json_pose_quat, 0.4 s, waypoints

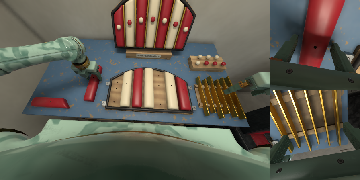R 333 -459 105, 1 -1 -100, -1 -100 1, 110. L 423 259 18, 0 0 -100, -1 -100 0, 68. Base. Head 3 66. Camera 155 3 472, 41 2 -91, 5 -100 0
{"right": {"position": [0.333, -0.459, 0.105], "rotation": [0.003, 1.000, -0.003, 0.003], "gripper": 0.110}, "left": {"position": [0.423, 0.259, 0.018], "rotation": [0.000, -1.000, 0.007, 0.000], "gripper": 0.068}, "base": [0.000, 0.000, 0.000], "head": [0.052, 1.150]}

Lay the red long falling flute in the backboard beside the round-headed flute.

{"right": {"position": [0.333, -0.459, 0.104], "rotation": [-0.002, 1.000, -0.001, 0.001]}, "left": {"position": [0.422, 0.259, 0.019], "rotation": [-0.001, -1.000, 0.005, -0.004], "gripper": 0.063}}
